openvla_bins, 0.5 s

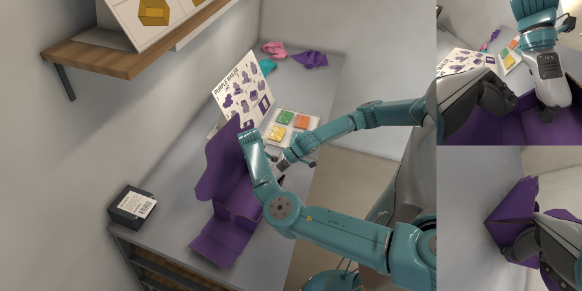R 178 128 1123, -43 35 83, -62 56 -55, 7, tips 14 33 123, 22 52 126, 4 58 124. L 148 55 1088, -1 70 72, -35 67 -66, 0, tips 12 -34 123, 21 -41 122, 5 -44 122. Base. Camera 1667, -2 -73 -68

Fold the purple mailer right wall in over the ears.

127 131 125 128 128 128 0 127 125 129 129 136 131 128 127 129 128 128 128 128 128 128 0 128 128 128 128 128 128 128 128 128 128 128 128
